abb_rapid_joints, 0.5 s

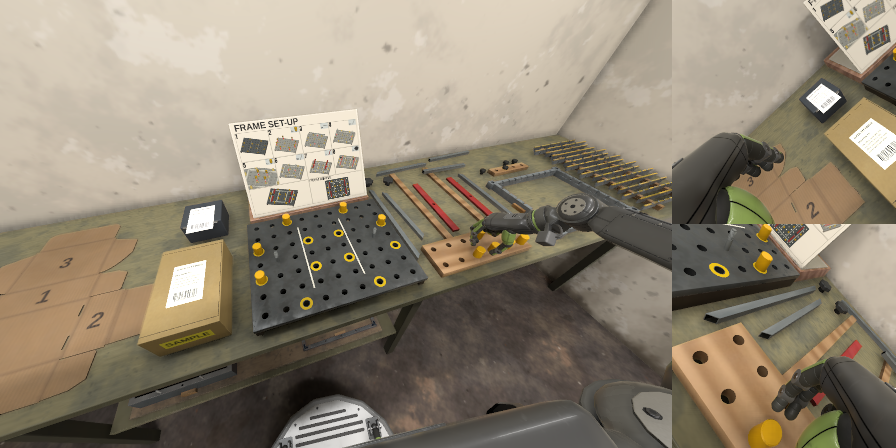R joints 58 88 -75 84 119 -45 -48, 434 -511 886, 0 1 -100, 88 48 0, 35, tips 15 22 124, 24 72 126, 7 72 125, -10 40 66, -21 40 59. L joints 74 108 -35 121 104 -86 20, 302 430 1179, 0 0 -100, -100 0 0, 96, tips 15 12 123, 21 -106 124, 4 -106 125, -13 -107 122, -28 -104 102. Torso joints 419. Base. Head -10 45. Camera 100 -15 1391, 70 -12 -71, -18 -98 0
T_ROB_R: MoveAbsJ [58.4,87.6,-74.9,83.6,118.8,-44.7,-48.1], vmax, fine, tool0;
T_ROB_R: g_MoveTo 35.1;
T_ROB_R: Set_thumb [14.7,21.8,124.1];
T_ROB_R: Set_index [24.1,71.6,125.8];
T_ROB_R: Set_middle [6.7,72.2,125.3];
T_ROB_R: Set_ring [-9.8,40.1,66.2];
T_ROB_R: Set_little [-21.1,39.6,59.3];
T_ROB_L: MoveAbsJ [73.9,107.7,-34.6,120.5,103.9,-86.0,19.6], vmax, fine, tool0;
T_ROB_L: g_MoveTo 96.0;
T_ROB_L: Set_thumb [15.1,12.0,123.1];
T_ROB_L: Set_index [21.1,-105.7,124.2];
T_ROB_L: Set_middle [4.0,-106.2,125.3];
T_ROB_L: Set_ring [-12.5,-106.9,121.5];
T_ROB_L: Set_little [-28.1,-104.4,102.2];
Set_torso [419.1];
Set_base [0.0,0.0,0.0];
Set_head [-10.1,44.9];

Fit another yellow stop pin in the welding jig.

T_ROB_R: MoveAbsJ [56.4,86.5,-75.8,82.6,120.2,-42.0,-50.2], vmax, fine, tool0;
T_ROB_R: g_MoveTo 34.9;
T_ROB_R: Set_thumb [14.9,21.9,124.1];
T_ROB_R: Set_index [24.1,71.5,125.8];
T_ROB_R: Set_middle [6.7,72.1,125.3];
T_ROB_R: Set_ring [-10.0,40.2,65.8];
T_ROB_R: Set_little [-21.8,39.6,58.9];
Set_head [-10.0,44.9];
